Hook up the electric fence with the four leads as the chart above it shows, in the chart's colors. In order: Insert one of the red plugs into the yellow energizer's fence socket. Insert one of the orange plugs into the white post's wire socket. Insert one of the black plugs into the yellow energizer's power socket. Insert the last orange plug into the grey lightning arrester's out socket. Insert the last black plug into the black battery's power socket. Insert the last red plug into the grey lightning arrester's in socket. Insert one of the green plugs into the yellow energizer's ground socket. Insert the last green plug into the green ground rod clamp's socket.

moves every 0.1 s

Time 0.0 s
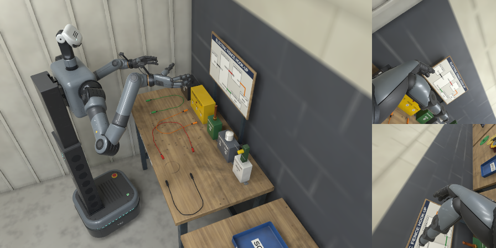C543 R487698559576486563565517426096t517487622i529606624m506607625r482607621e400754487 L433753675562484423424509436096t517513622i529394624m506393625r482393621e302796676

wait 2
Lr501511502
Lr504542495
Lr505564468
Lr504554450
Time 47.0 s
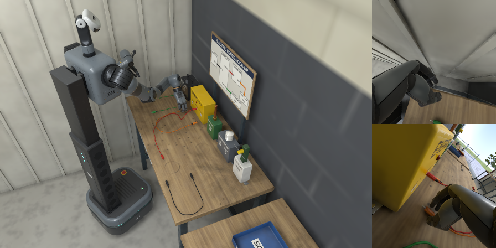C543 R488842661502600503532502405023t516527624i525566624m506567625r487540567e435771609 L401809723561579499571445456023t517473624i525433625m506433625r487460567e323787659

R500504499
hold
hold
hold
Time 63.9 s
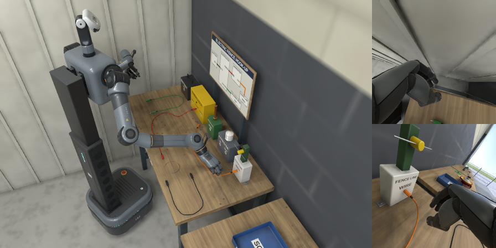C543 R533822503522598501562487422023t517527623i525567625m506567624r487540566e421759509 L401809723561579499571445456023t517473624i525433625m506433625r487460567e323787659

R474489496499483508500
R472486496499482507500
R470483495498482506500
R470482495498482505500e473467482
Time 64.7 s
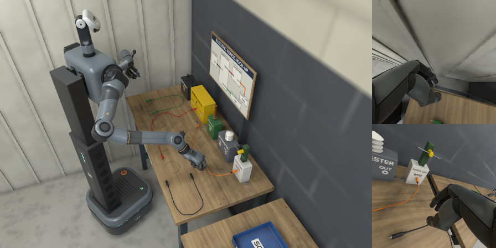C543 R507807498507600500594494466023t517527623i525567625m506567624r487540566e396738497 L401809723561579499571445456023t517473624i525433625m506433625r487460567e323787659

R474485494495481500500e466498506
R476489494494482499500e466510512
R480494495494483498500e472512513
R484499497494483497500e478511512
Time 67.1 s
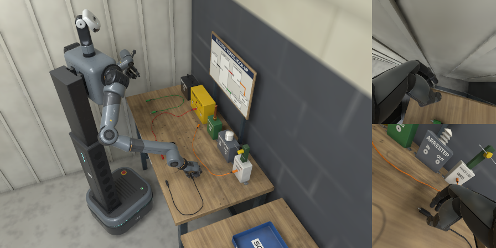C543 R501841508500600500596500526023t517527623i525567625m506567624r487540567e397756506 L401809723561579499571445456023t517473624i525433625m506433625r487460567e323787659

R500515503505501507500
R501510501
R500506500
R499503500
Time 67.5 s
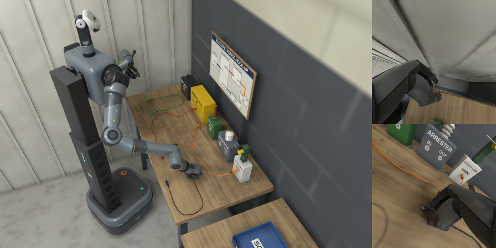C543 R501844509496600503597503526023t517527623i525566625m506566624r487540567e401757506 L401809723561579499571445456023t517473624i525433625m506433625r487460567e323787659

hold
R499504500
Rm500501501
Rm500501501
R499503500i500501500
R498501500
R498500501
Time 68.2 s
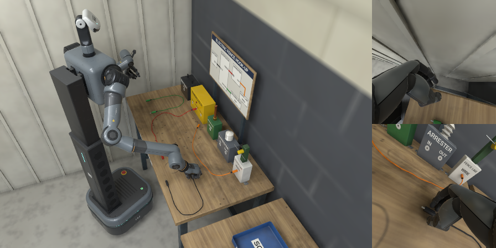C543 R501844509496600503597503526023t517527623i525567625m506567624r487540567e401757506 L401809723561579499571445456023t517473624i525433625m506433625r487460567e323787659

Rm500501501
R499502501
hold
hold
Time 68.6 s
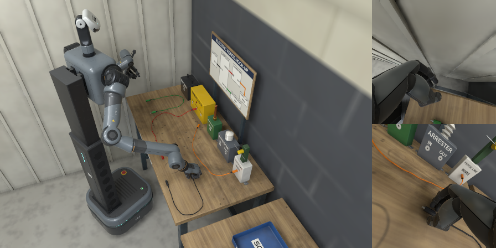C543 R501844509496600503597503526023t517527623i525567625m506566624r487540567e400757506 L401809723561579499571445456023t517473624i525433625m506433625r487460567e323787659

R500503500499500499500t500504500i500495500m500495500
hold
R499503500500500499500t500504500i500495500
Rt500504500i499494500m500495500 L500500499
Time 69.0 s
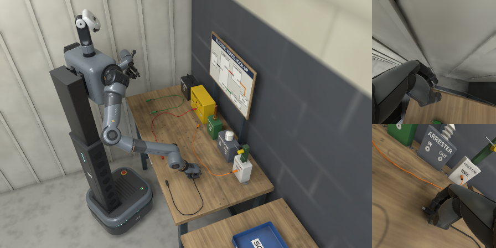C543 R501844509498600502597501526016t517531623i525563625m506562624r487540567e400757506 L401809723561579499571445456023t517473624i525433625m506433625r487460567e323787659

Rt500504500i499494500m500495500
Rt500504500i499494499m500495500
Rt500499500i499492499m500500499
Rt500501499i500498499m500499499
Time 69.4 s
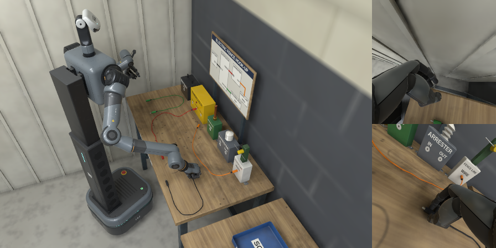C543 R501844509498600502597501526011t517532624i525558625m506559624r487540567e400757506 L401809723561579499571445456023t517473624i525433625m506433625r487460567e323787659

Rt502516495i499492497m500492497r500500499
Rt504532486i499485493m500485493r500500497
Rt506540479i498479491m500481490
Ri498479491r500500497
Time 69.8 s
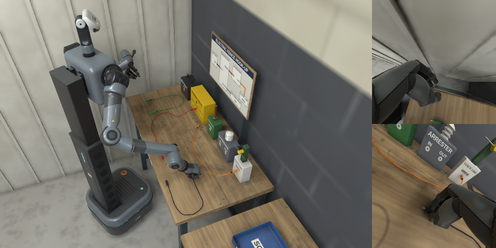C543 R501844509498600502597501526006t517535622i524558625m506557624r487540564e400757506 L401809723561579499571445456023t517473624i525433625m506433625r487460567e323787659

Rt506537481r500500497
Ri498479490r500500497
Rr500500497
hold
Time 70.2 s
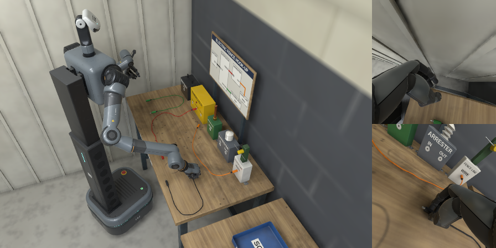C543 R501844509498600502597501526006t517536623i524558625m506557624r487540560e400757506 L401809723561579499571445456023t517473624i525433625m506433625r487460567e323787659

R499501500t505534483i498480491m500483491r500501497
R499491501499500500500t504529487i499483493m500485493
R499478505499500498500t504526489i499485494m500487494r500501498
R499465517499500494500t503519493i499488496m500490495r500501498
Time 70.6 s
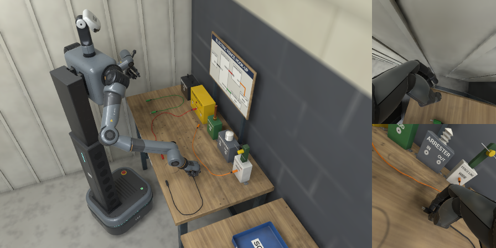C543 R501838511500600501597500526006t516535623i524558625m506557624r487541558e397756506 L402809722561580500571445456023t517473624i525433625m506433625r487460567e323787659

R498459529498500491500t503515495i499491497m500492496
R498456535497500489500r500501499
R499456536497500488500t503517494r500501499
R499458536498500488500t503519493i499490496m500491496
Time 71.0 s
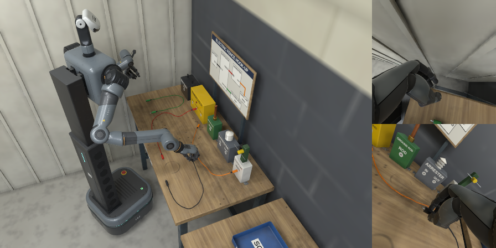C543 R501820525516599497595485526007t517534623i524558625m506557624r486543556e385759511 L401809723561579500571445456023t517473624i525433625m506433625r487460567e323787659

R499458536498499489500
R499459536498499489500
R499461538498500489500
R499468543500499490500e490516524
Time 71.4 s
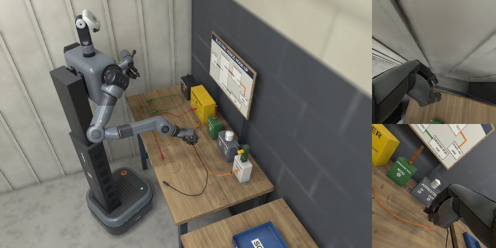C543 R501803542532595494592471527007t517534623i524558625m506557624r486543556e377765520 L401809722561579500571445456023t517473624i525433625m506433625r487460567e323787659

R500475547502499491500e497510514
R501486550504499493500e503506506
R501494552505498495500e507507504
R500499553506497496500e511508504
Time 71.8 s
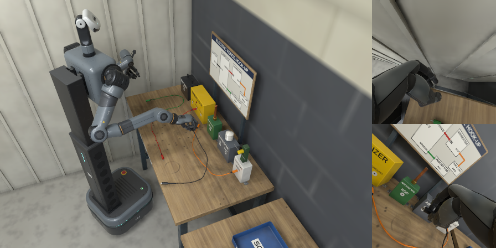C543 R502797564541591500588461528007t517534623i524558625m506557624r486543556e378769525 L401809723561579500571445456023t517473624i525433625m506433625r487460567e323787659

R500500554506497496500e515509503
R500500554506498498500t502518494m500492496e521509500
R501500554506498500500e525513505
R502500554506498502500e525518515
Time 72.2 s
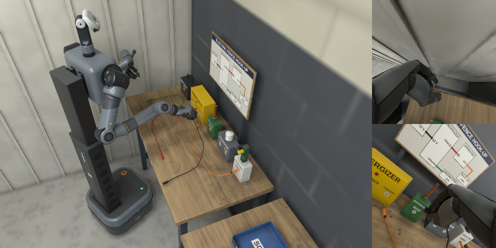C543 R502797588543590509586457527007t516534623i524558625m506557624r486543556e386773527 L401809723561579500571445456023t517473624i525433625m506433625r487460567e323787659

R502500553505497503500e526520521
R501499554505497504500e529518521
R501499554504498505500e532516522
R501498554502498507500e537515525
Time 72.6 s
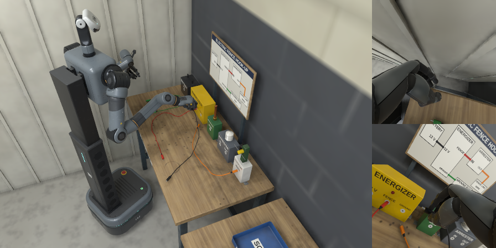C543 R503797611536592516588461527007t516534623i524558625m506557624r486543556e398782536 L401809723561579500571445456023t517473624i525433625m506433625r487460567e323787659

R502498554501498508500e539514531
R502497554499499509500
R502496555497499510500
R502495556496498510500e541505549
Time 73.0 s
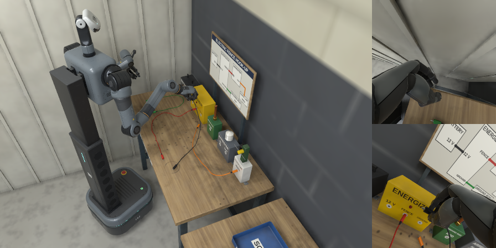C543 R504796635523596514592474529007t516534623i524558625m506557624r486543556e415787553 L401809723561579500571445456023t517473624i525433625m506433625r487460567e323787659

R502495554496498510500e541499546
R502496542496499508500e531496538
R503497529498499506500e520495528
R510502518
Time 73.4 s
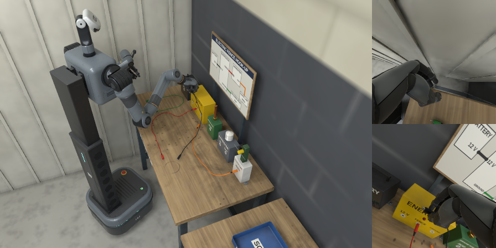C543 R505795652512599510594486532007t516534623i524558625m506557624r486543556e429786570 L401809723561579499571445456023t517473624i525433625m506433625r487460567e323787659

R518506511500500501500t502512496i500494498m500494497
R519511507
R515513505t502514496i499493498
R509512502t502513496
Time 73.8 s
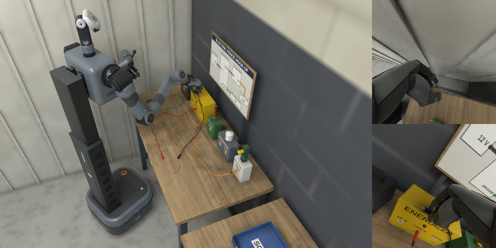C543 R512800655511599510594486531007t517534623i524558625m506557624r486543556e433784573 L401809723561580499571445456023t517473624i525433625m506433625r487460567e323787659

R503509501
R499507500
R499506499
hold
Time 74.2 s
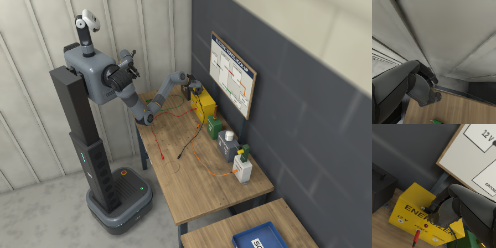C543 R512802655512599510594486531007t517534623i524558625m506557624r486543556e433785573 L401809723561579499571445456023t517473624i525433625m506433625r487460567e323787659

Rt502514495
Rt502516495i499492497m500493497
R500502500t502518493i499491496
Rt502516495
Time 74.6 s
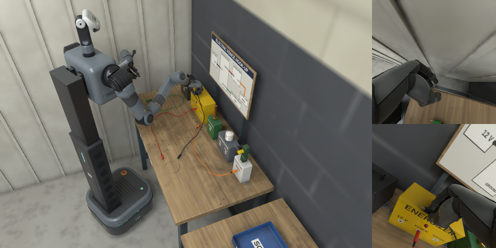C543 R512802655512599510594486531007t517534623i524558625m506557624r486543556e433785573 L401809723561579499571445456023t517473624i525433625m506433625r487460567e323787659

Rt501512497i500493498m500495498
Rt501509497i500495498m500496498
R500504500t501507498i500496499m500497499
R500505500t501505498m500498499r500500501
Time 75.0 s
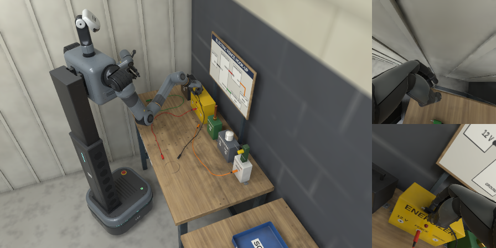C543 R512803655512599510594486531008t517534623i525559625m506558624r486543556e433785573 L401809723561579499571445456023t517473624i525433625m506433625r487460567e323787659

R500506500t501504499i500497499r500500502
Rm500498499r500499502
Rt500503500m500499500r500499503
Ri500497499
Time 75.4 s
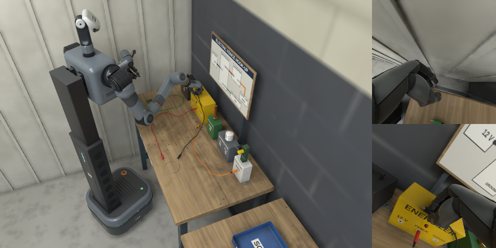C543 R512803655512599510594485531009t517533624i525559625m506558624r487542559e433785573 L401809723561579499571445456023t517473624i525433625m506433625r487460567e323787659

Rt500503499r500499503
hold
hold
R500503500t501513496i499493498m500495498r500500501
R500500500t503528489i499485495m500488495
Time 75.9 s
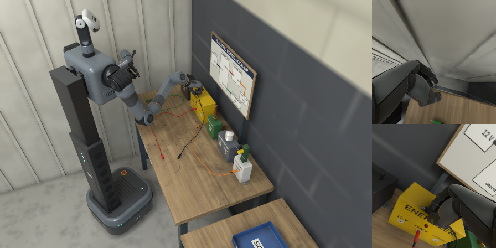C543 R512803655512599510594486531008t517534623i525559625m506558624r487541561e433785573 L401809723561579499571445456023t517473624i525433625m506433625r487460567e323787659

Rt506541478i498478490m500481490r500501499
R499497500t507542476i498476489m500480489r500500497
R498489499500501500500t507542476i498476488m500480488
R496481498501503501500m500479488r500501497
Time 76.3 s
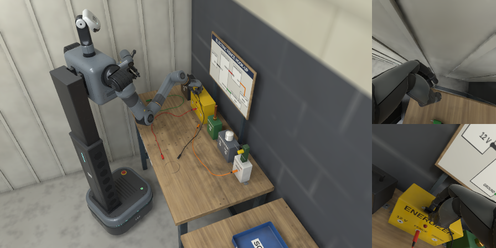C543 R512800654512599510594486530006t516536623i524558625m506557624r487541559e433785573 L401809723561579499571445456023t517473624i525433625m506433625r487460567e323787659

R491485496501509503500r500501498e503499502
R485494494502515505500e502499498
R482499493502517506500e501500498
R482500492502517506500e499500500
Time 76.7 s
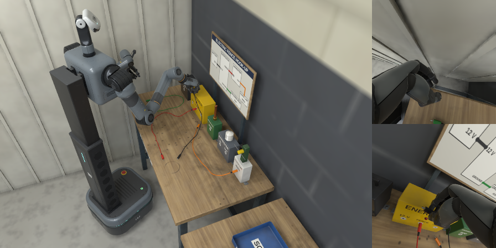C543 R505797652507599511599492509006t516536623i524558625m506557624r487542557e433784573 L401809723561579499571445456023t517473624i525433625m506433625r487460567e323787659

R483501493502517506500e496501504
R483502495502517506500e496501505
R484506498502516507500e500500505
R487509499502516506500e502499504
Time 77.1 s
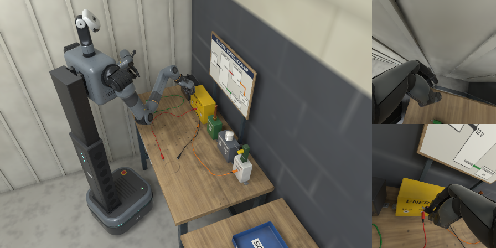C543 R498799650501599514599501484006t516536623i524558625m506557624r487542557e432785575 L401809723561579499571445456023t517473624i525433625m506433625r487460567e323787659

R489515501502517506500e503498505
R490518503502517506500e503498506
R491519505502517506500e503498508
R491519505502517507500e503498508
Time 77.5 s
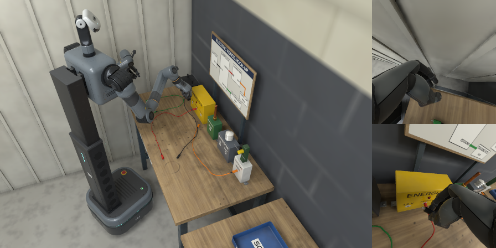C543 R494806652497598517591510459006t516536623i524558625m506557624r487542557e433784577 L401809723561579500571445456023t517473624i525433625m506433625r487460567e323787659

R491520505502517507500e503498508
R491520504502517506500e502498508
R491519504502517506500e501498508
R491519504502517506500e501498508
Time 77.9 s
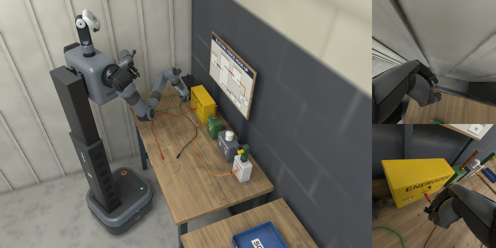C543 R490815654493597522576520438006t516536623i524558625m506557624r487542557e434783580 L401809723561579499571445456023t517473624i525433625m506433625r487460567e323787659

R491519505502516506500e501498507
R491519505503516506500e501498507
R491520505503517506500e501499507
R491520504502517506500e501499507 L500500500
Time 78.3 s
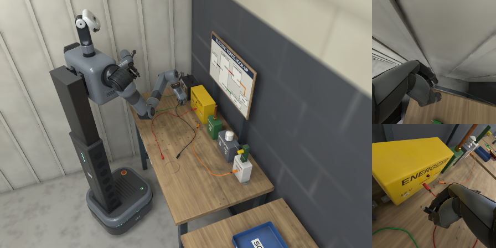C543 R486824656491596528556528422006t516536623i524558625m506557624r487542557e434783583 L401809723561579499571445456023t517473624i525433625m506433625r487460567e323787659

R490519504502517506500e501498507
R491518504502516506500t509541476i498476488r500501499e501498506
R493515503502513505500e501498504
R495510502501509503500e501499502
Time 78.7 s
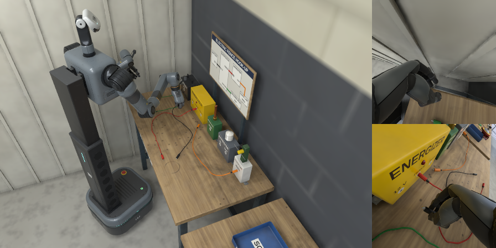C543 R482831658490594532536534413006t516536623i524558625m506557624r486543556e435782586 L401809723561579499571445456023t517473624i525433625m506433625r487460567e323787659

R497505501e501499501
R499501500500501501500
hold
hold
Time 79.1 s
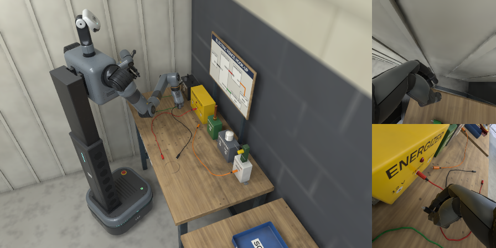C543 R482831658490594533533534412006t517536623i524558625m506557624r486543556e435782586 L401809723561579499571445456023t517473624i525433625m506433625r487460567e323787659

R508500503500503500500
R517501507500506499500
R523501509500508499500
R526501510500508500500
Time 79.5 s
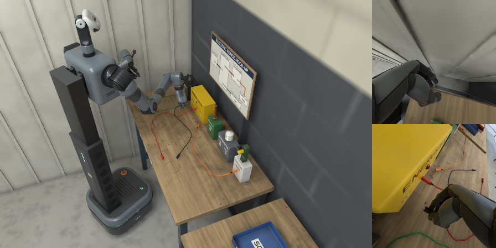C543 R489832661494594533525534409006t517536623i524558625m506557624r486543556e438779591 L401809723561579500571445456023t517473624i525433625m506433625r487460567e323787659

R525500509500505500500
R521500507
R514499505
R509499503
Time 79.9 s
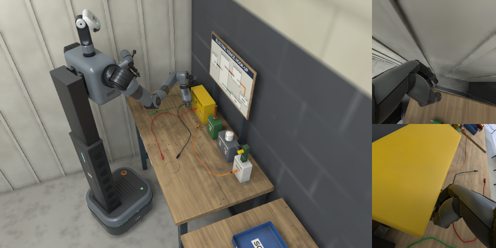C543 R497832664494594533523534409006t517536623i524558625m506557624r486543556e442774597 L401809723561579499571445456023t517473624i525433625m506433625r487460567e323787659

R506500502
R506500502
R506499503
R506498503
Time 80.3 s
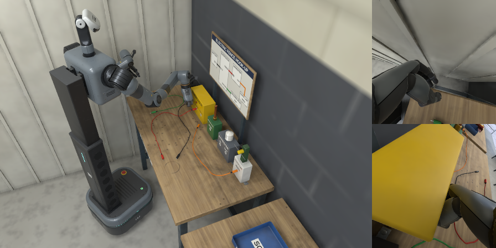C543 R499832664494594533523533409006t516536623i524558625m506557624r486543556e444772599 L401809723561579500571445456023t517473624i525433625m506433625r487460567e323787659

R505499504
hold
hold
R504500503
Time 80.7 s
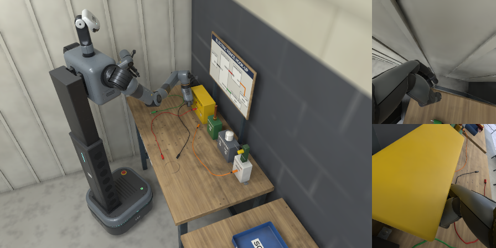C543 R499832665494594533522533408006t516536623i524558625m506557624r486543556e444772600 L401809722561579500571445456023t517473624i525433625m506433625r487460567e323787659

R504500502
R504500501
R504499500
hold
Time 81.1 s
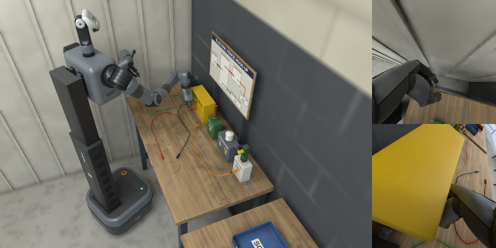C543 R500832664494594533523534409006t516536623i524558625m506557624r486543556e444772600 L401809723561579500571445456023t517473624i525433625m506433625r487460567e323787659

hold
R503499502
R503499503
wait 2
R505499504
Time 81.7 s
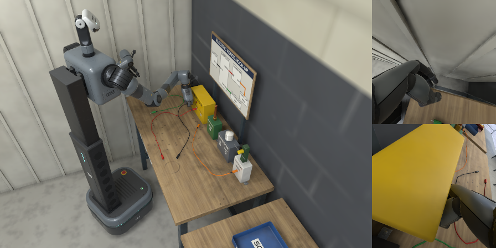C543 R500832664494594533522533408006t516536623i524558625m506557624r486543556e444772600 L401809722561579500571445456023t517473624i525433625m506433625r487460567e323787659

R507499505501500499500
R508499506501500498500
R509499506
R509499506t507541476
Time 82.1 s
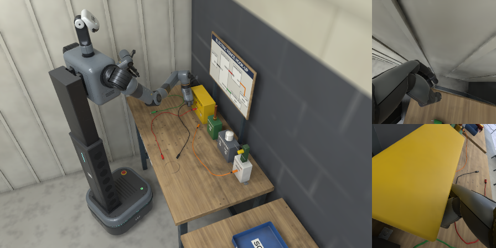C543 R500832665495594533522533408006t516536622i525558625m506557624r486543556e445771601 L401809722561579500571445456023t517473624i525433625m506433625r487460567e323787659

hold
hold
hold
R507498505501501501500
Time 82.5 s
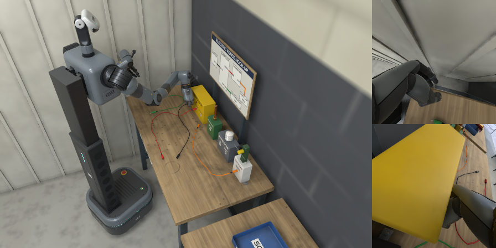C543 R501832665495594533522533408005t515536622i524558625m506558625r486543556e445771601 L401809722561579500571445456023t517473624i525433625m506433625r487460567e323787659

R504497504500503504500
R502497503500503504500
R501498503500502503500
R502498504
